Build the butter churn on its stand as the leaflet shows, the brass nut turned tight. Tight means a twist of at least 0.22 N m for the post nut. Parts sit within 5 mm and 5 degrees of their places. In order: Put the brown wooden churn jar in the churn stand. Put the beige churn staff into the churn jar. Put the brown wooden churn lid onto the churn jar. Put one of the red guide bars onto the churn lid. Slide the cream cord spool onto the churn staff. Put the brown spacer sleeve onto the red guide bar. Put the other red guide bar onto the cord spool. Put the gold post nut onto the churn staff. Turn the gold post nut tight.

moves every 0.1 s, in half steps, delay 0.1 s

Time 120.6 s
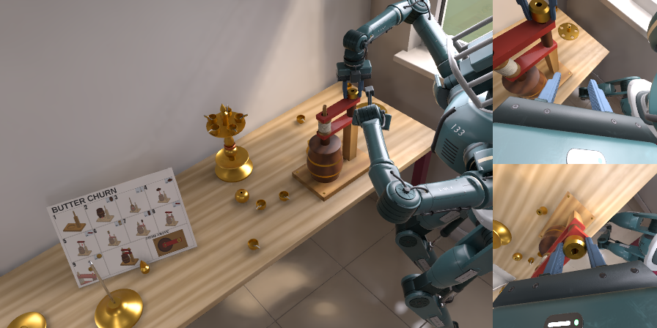C544 R565762592501600500599499488039e623709638 L577760552524570568594502465052e567729440

R498500502502584500500
R498500502500556500500
R498500500500528500500
hold
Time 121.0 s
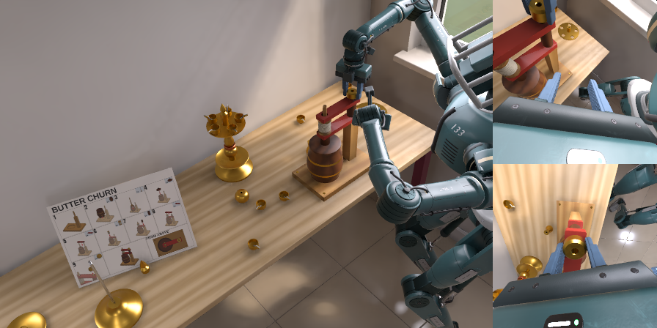C544 R565762592501600500580499440039e625705637 L577760552524570568594502465052e567730440

hold
hold
R498500502500498500511
hold
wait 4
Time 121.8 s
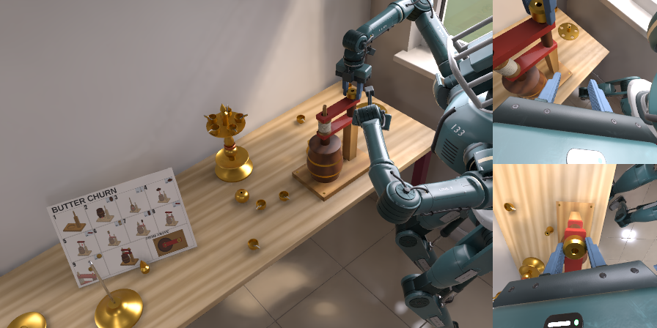C544 R565762592501600500579499439039e625705636 L577760552524570568594502465052e567729440

R500500500
hold
R502500500500482500500
R500500500500448500500
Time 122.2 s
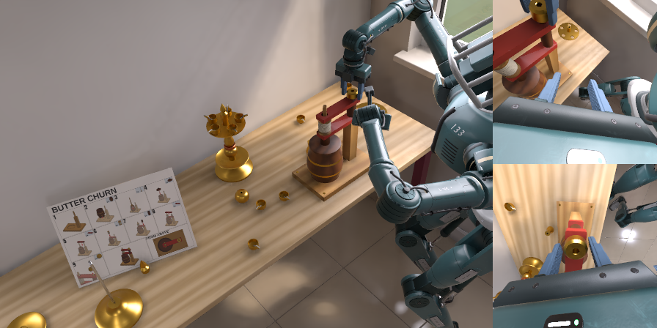C544 R565762592501600500579499439050e625705636 L577760552524570568594502465052e567729440

R500500500500414500500
R500500500500394500500e494516508
R500500500500386500500
R500500500500384500500
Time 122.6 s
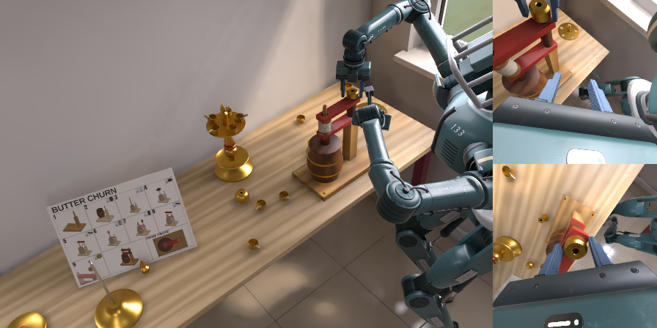C544 R565762592501600500599500487050e624708638 L577760552524570568594502465052e567730440

R500502500500384500500
R500500500500384500500e491516506
R500500500502382500500
R500500500500382500500
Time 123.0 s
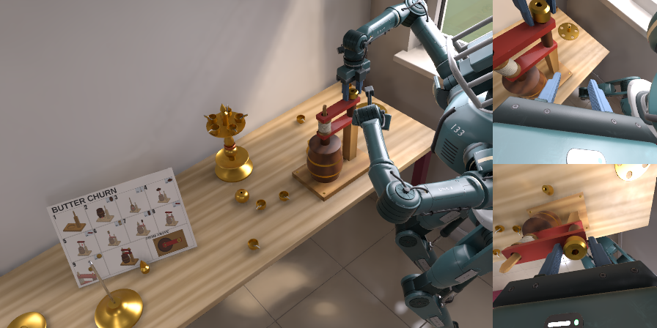C544 R565762592500600500576500565050e622712640 L577760552524570568594502465052e567729440

R500502500500382498500
R500500500500384498500e495512503
R500500500500384500500
R500498500500382500500
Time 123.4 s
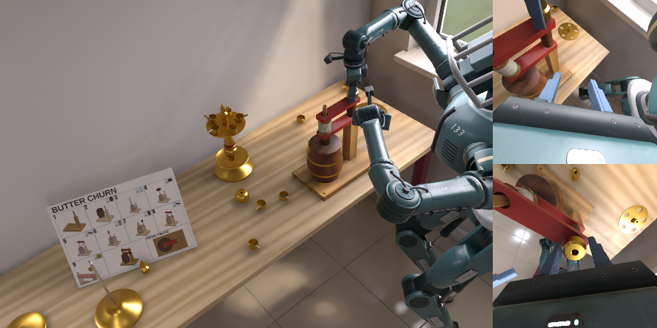C544 R565762592501600500513500599050e620716641 L577760552524570568594502465052e567729440

R500500500500382500500
R500500500500384500500e495512503
R500500500500384500500
R500500500500382498500
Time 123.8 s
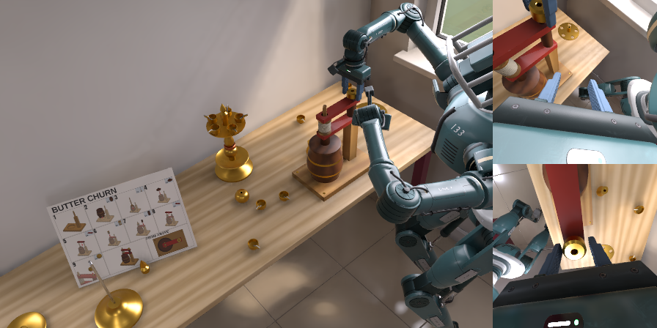C544 R565762592500600500428500569050e619719642 L577760552524570568594502465052e567729440

R500502500500382498500e492514502
R500500500500382500500
R500500500500384500500
R500500500500384500500e494510501
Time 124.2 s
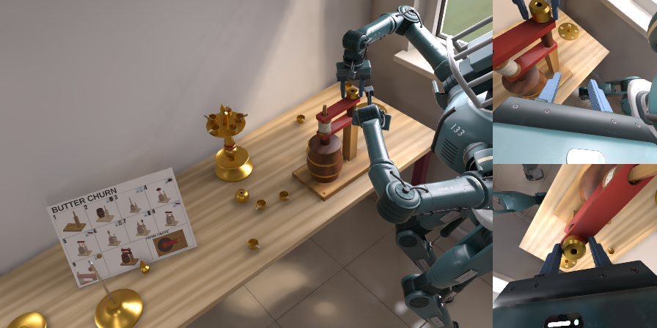C544 R565762592501600500400501493050e618722643 L577760552524570568594502465052e567729440

R500500500500382500500
R500500500500382500500
R500500500502382500500
R500500500502384500500e494510499
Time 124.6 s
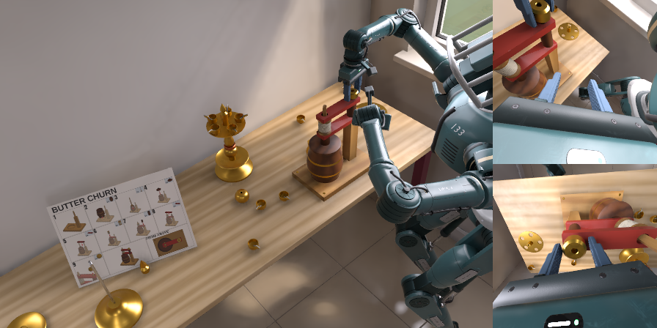C544 R565762592500600500439500421050e616725643 L577760552524570568594502465052e567729440

R500500500500388498500
R500500500500398498500
R500500500500426500500e498504500
R500500500500464500500
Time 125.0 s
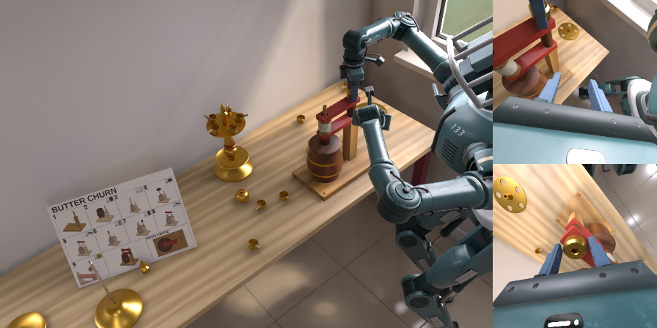C544 R565762592501600500504500400050e615728643 L577760552524570568594502465052e567729440

hold
hold
R500500500500500500460
R500500500500500500460
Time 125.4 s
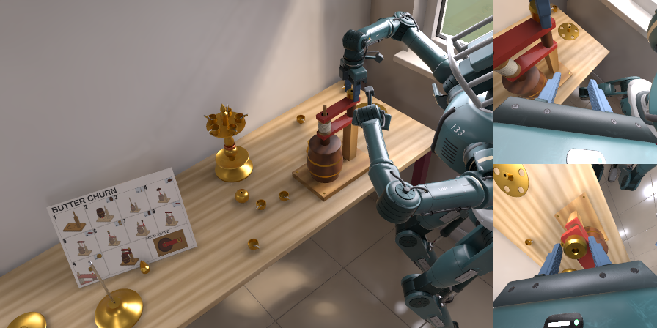C544 R565762592501600500528500404050e615727643 L577760552524570568594502465052e567729440

R500500500500500500460
R500500500500500500460
hold
hold
R498500500500520500500
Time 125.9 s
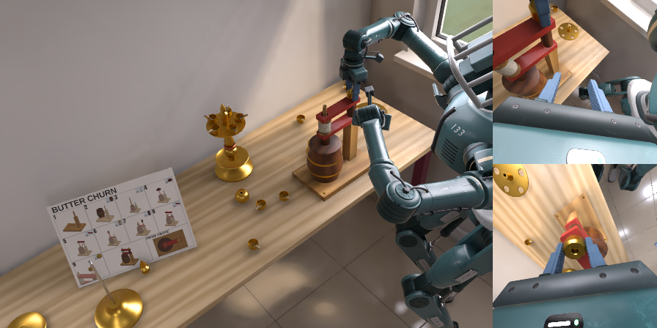C544 R565762592501600500529500404039e615727643 L577760552524570568594502465052e567729440

R498500500500554500500
R498500500500586500500
R500500500500606502500e508484498
R500500500500614502500
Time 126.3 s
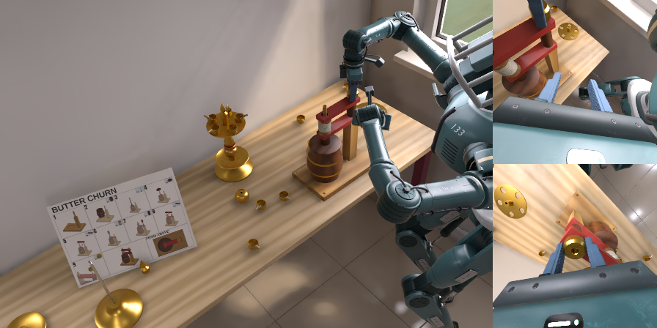C544 R565762592501600500486500401039e615727643 L577760552524570568594502465052e567729440

R500500500500618500500
R500500500500618500500
R498500500500618500500e505484497
R498500500500616500500
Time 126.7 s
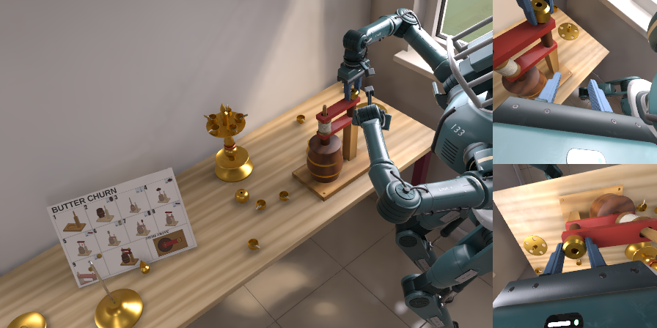C544 R565762592501600500417501444039e617725643 L577760552524570568594502465052e567729440

R498500500500618500500
R498500500500618502500e507484496
R498500500500618502500
R498500500500618502500
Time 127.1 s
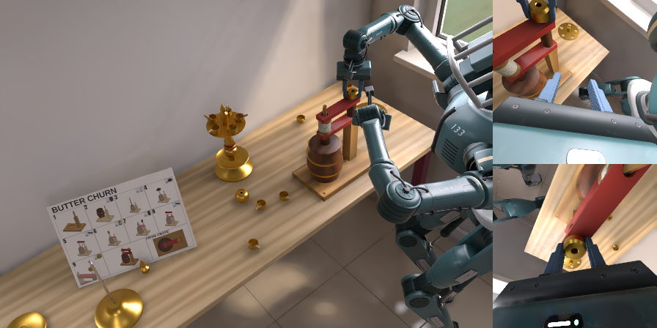C544 R565762592501600500403501524039e618721643 L577760552524570568594502465052e567730440

R498500500500618502500e505486497
R498500500500616502500
R498502500502616502500e507480494
R498502500502618502500
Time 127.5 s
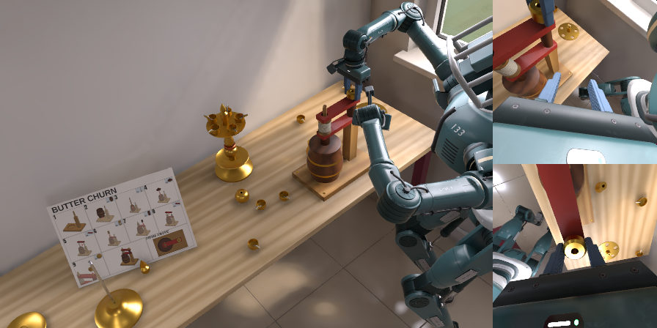C544 R566762592501600500443501582039e619719642 L577760552524570568594502465052e567729440

R496502501502618502500
R496502501502618502500e506482492
R496502501502618502500
R496502501502618502500
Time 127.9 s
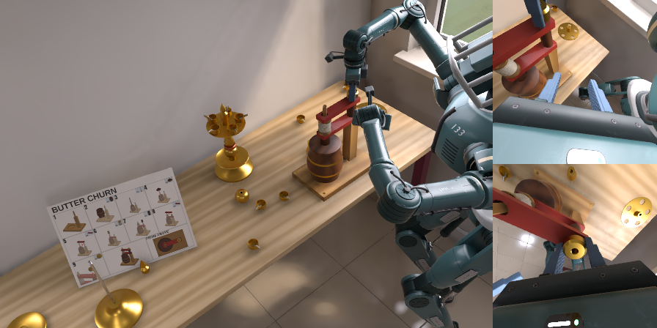C544 R566762592501600500533500594039e621715641 L577760552524570568594502465052e567730440

R498502500502616500500e506478492
R498502500502616500500
R498502500502618500500
R498502502502618500500e508478490
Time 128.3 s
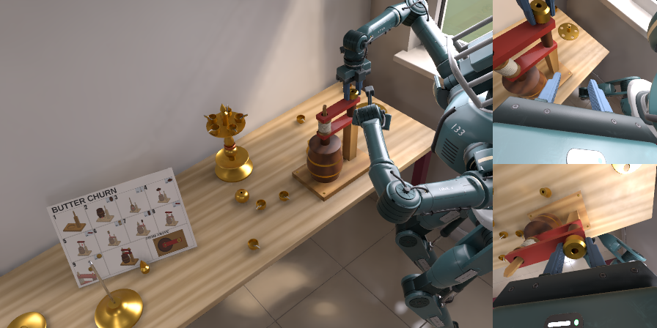C544 R565762592501600500592499539039e622711640 L577760552524570568594502465052e567729440

R498502502502618500500
R498502502502612500500
R498502502500602502500
R498502500500574502500
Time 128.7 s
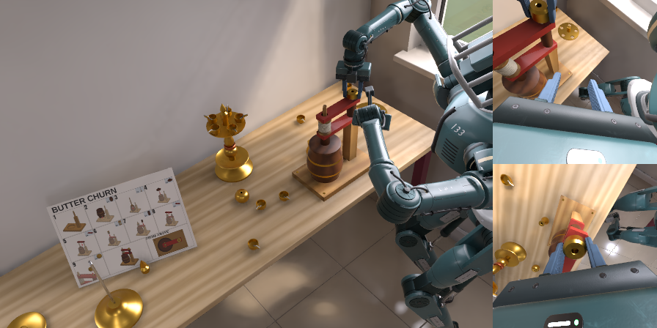C544 R565762592501600500592499460039e624707638 L577760552524570568594502465052e567729440

R498502502502536500500e505488493
R498502502502510500500
hold
hold
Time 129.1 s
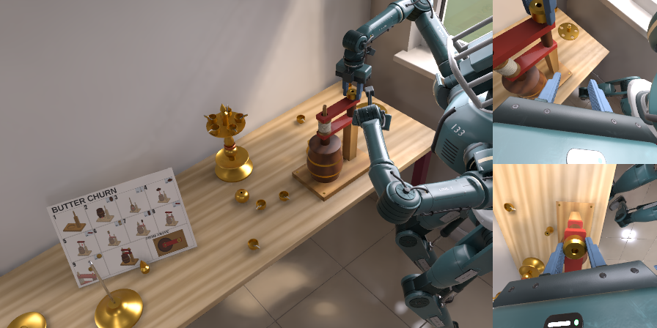C544 R565762592501600500579499439039e625705636 L577760552524570568594502465052e567730440

R498502502500500500511
hold
hold
R500500500
R502498498500480500500
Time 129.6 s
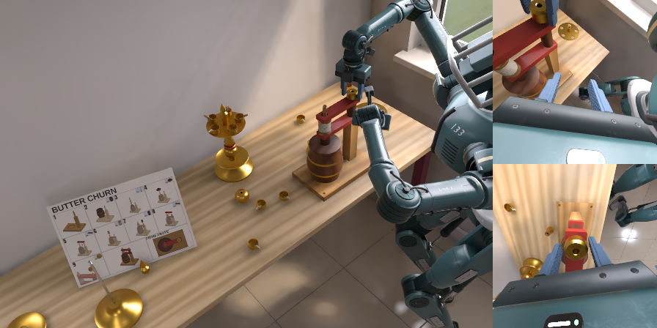C544 R565762592501600500579499438050e625705637 L577760552524570568594502465052e567729440

R500498498500446500500
R500500500500414500500
R500502502500396500500
R500500500500386500500e494518508
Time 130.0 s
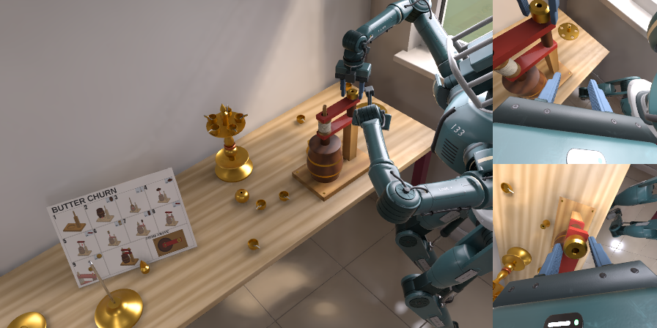C544 R565762592501600500595499468050e624707638 L577760552524570568594502465052e567729440

R500500500500384500500
R500500500500382500500
R500500500500382500500
R500500500500382500500e493514506
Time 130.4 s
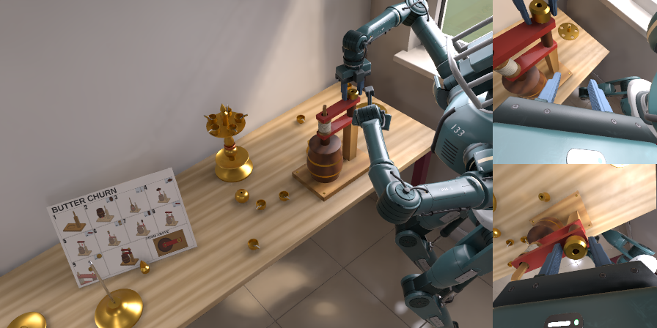C544 R565762592500600500588499547050e622712640 L577760552524570568594502465052e567730440

R500500500500384500500
R500500500500384500500
R500500500500384500500
R500500500502382500500e493514504
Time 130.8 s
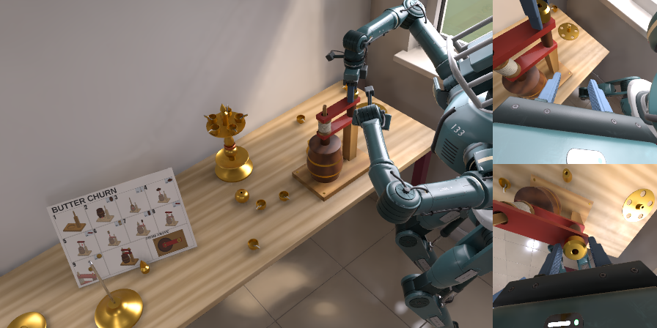C544 R565762592500600500524500597050e621716641 L577760552524570568594502465052e567729440

R500500500502382498500
R500500500500382498500
R500502500500384498500e495512503
R500500500500384500500
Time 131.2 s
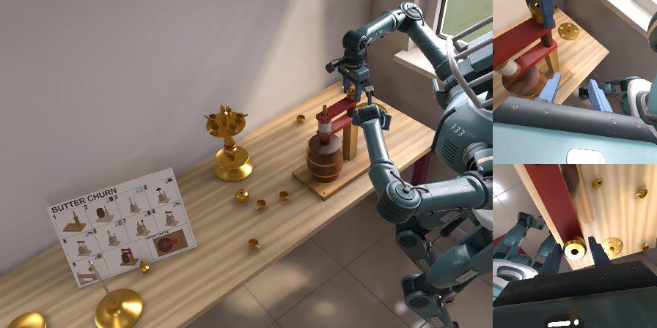C544 R565762592501600501444500583050e619719642 L577760552524570568594502465052e567729440

R500500500500382500500
R500500500500382500500e495514503
R500500500500382498500
R500500500500384498500
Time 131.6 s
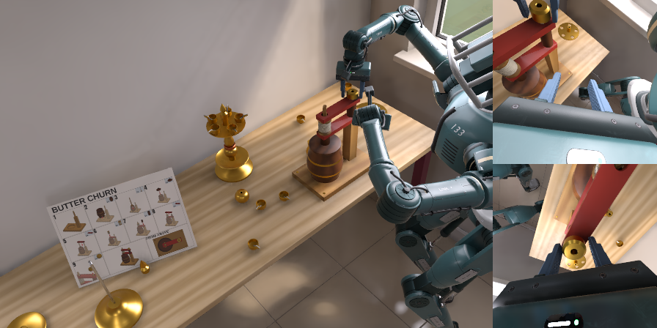C544 R565762592500600501401500514050e618722643 L577760552524570568594502465052e567729440

R500500500500384498500e494512501
R500500500500382500500
R500500500500382500500
R500500500500384500500e496510501
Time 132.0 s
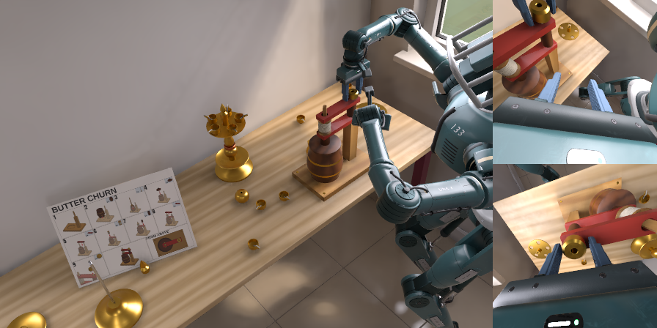C544 R565762592501600501423501436050e616724643 L577760552524570568594502465052e567730440

R500500500500384498500
R500500500500388500500
R500500500500398500500
R500500500500426500500e498504500
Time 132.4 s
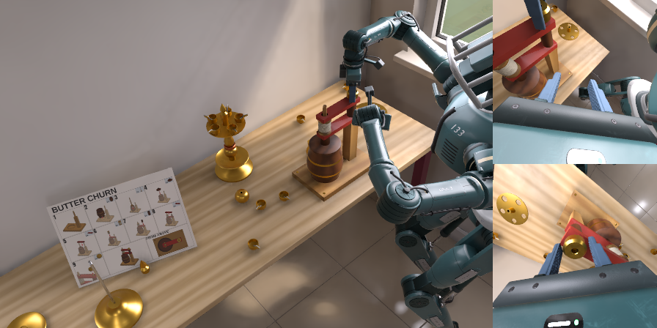C544 R565762592500600500495500400050e615727643 L577760552524570568594502465052e567730440

R500500500500464500500
R500500500500490500500
hold
R500500500500500500460
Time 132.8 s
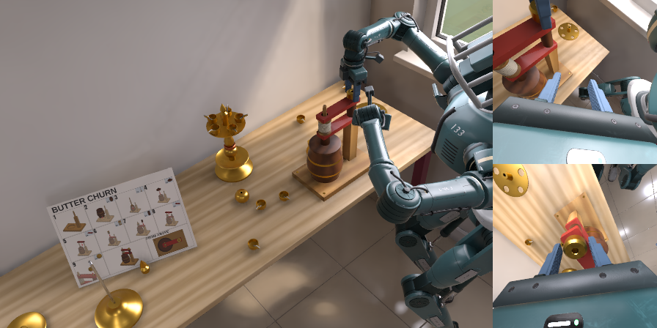C544 R565762592500600500528500404050e615728643 L577760552524570568594502465052e567730440

R500500500500500500460
R500500500500500500460
R498500500502502500460
hold
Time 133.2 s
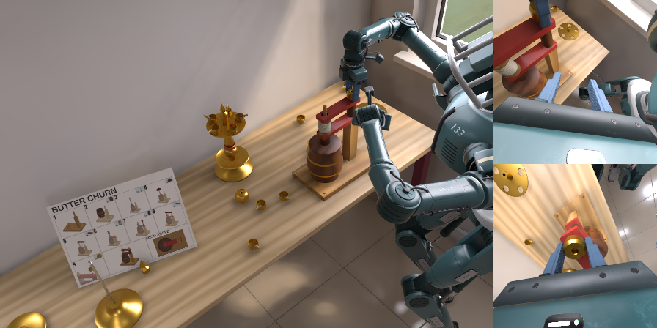C544 R565762592500600500528500404039e615728643 L577760552524570568594502465052e567730440

hold
R500500502500520500500
R500500502500554500500
R498500500500584500500
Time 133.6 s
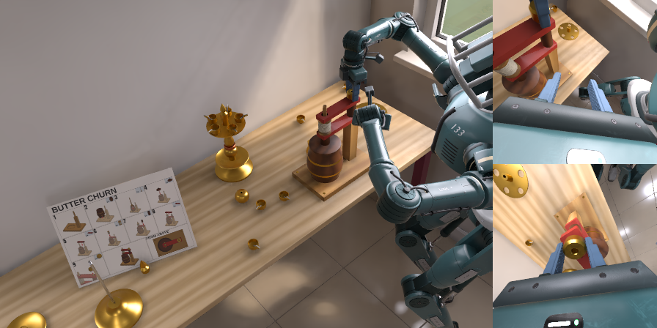C544 R565762592501600500523500403039e615728643 L577760552524570568594502465052e567730440

R498500500500604500500e506486499
R498500500500614502500
R500500500500618502500
R500500500500618502500e506486499
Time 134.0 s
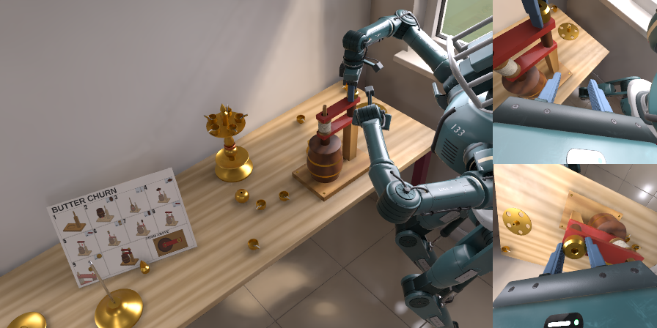C544 R565762592501600500456501410039e616726643 L577760552524570568594502465052e567730440

R500500500500618500500
R498500500500618500500
R498500500500616502500e507484496
R498500500500616502500
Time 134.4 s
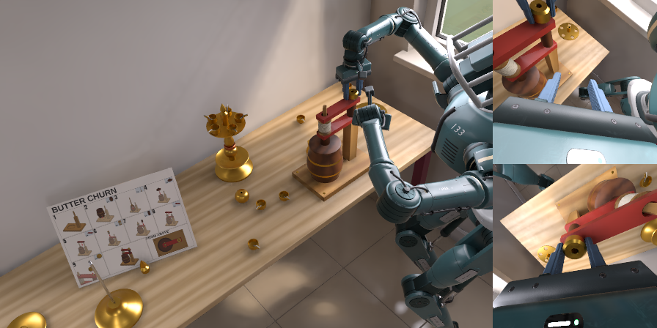C544 R565762592501600500404501472039e617723643 L577760552524570568594502465052e567729440

R498500500500618502500
R498500500500618502500e508486498
R498500500500618502500
R498500500500618502500
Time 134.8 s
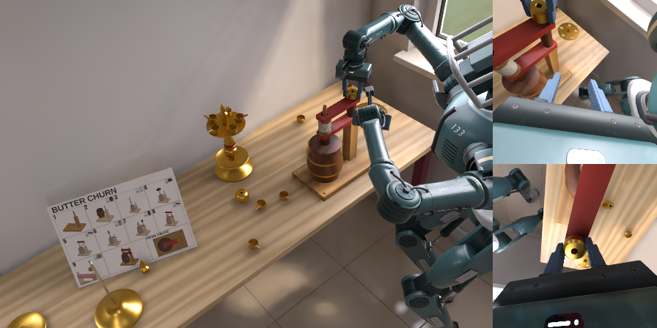C544 R565762592501600500410501543039e619720642 L577760552524570568594502465052e567730440

R498500500502618502500e507482494
R498500500502618502500
R496500501502618502500
R496500501502616502500e507480494
